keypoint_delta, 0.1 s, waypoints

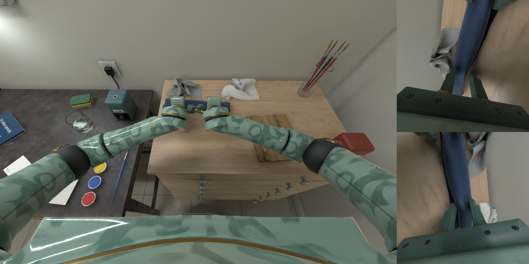R 56 488 430, 0 62 79, 0 -79 62, 30. L -73 488 434, 1 61 79, -1 79 -61, 30. Base. Head 0 58. Camera 1339, 0 85 53, 100 0 0

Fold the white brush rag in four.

R500497495 L500496494500501501500501501 B500500500 E499500
